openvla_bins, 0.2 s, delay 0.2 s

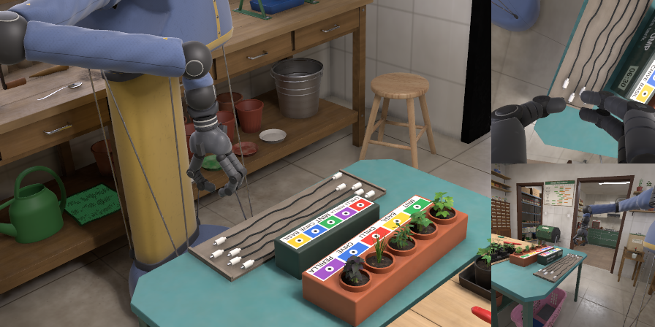R -68 73 1847, 16 91 38, 86 6 -51, 21, tips 0 -23 158, 15 21 160, -15 21 160. Base. Camera 1878, -7 -88 -47

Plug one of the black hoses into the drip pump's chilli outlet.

127 129 128 128 129 128 36 128 128 128 128 128 128 128 128 128 128 128 128
